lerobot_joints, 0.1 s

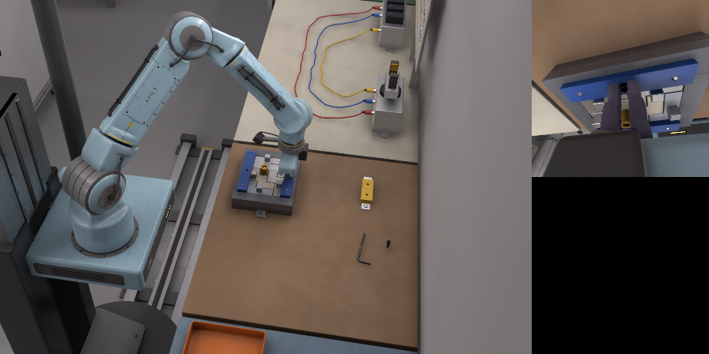R joints -56 43 -37 106 24 51 -14, 493 256 913, 0 1 -100, -2 -100 -1, 8. Torso joints 531. Base. Camera 611 -1036 2163, -10 71 -70, 99 16 2
{"j1.pos": -56.2, "j2.pos": 43.0, "j3.pos": -37.3, "j4.pos": 105.8, "j5.pos": 24.2, "j6.pos": 51.1, "j7.pos": -14.1, "grip.pos": 12, "t1.pos": 530.6, "forward.pos": 0.0, "left.pos": 0.0, "turn_left.pos": 0.0}

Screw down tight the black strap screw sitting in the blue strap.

{"j1.pos": -60.9, "j2.pos": 45.8, "j3.pos": -45.9, "j4.pos": 106.5, "j5.pos": 29.4, "j6.pos": 55.8, "j7.pos": 5.7, "grip.pos": 0, "t1.pos": 529.8, "forward.pos": 0.0, "left.pos": -0.2, "turn_left.pos": 0.0}
